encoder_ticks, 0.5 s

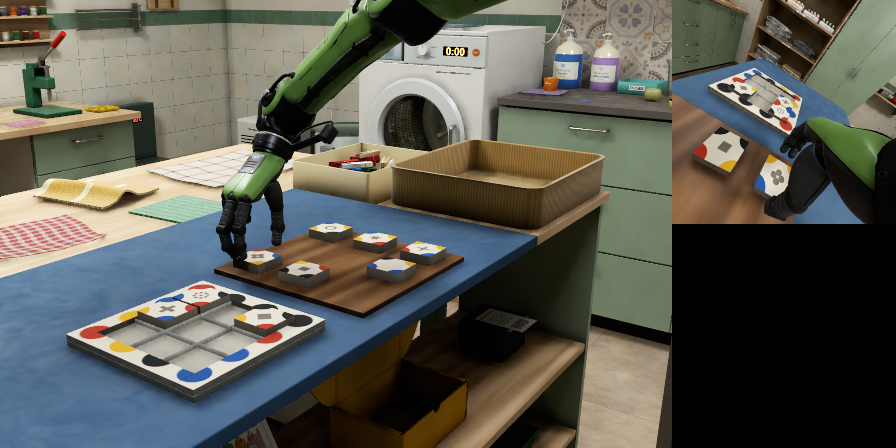R joints -56 74 38 62 67, 140 -683 45, -1 6 -100, 98 20 1, 66, tips 15 6 124, 24 87 125, 6 88 125, -10 40 66. Torso joints 814. Base. Camera 739 240 411, -60 -74 -29, -77 63 0
1407,2895,2482,2752,2807,66,15,6,124,24,87,125,6,88,125,-10,40,66,814,0,0,2048

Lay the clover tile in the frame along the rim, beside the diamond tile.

1413,2881,2511,2694,2773,66,15,6,124,24,88,125,6,88,125,-10,40,66,814,0,0,2048
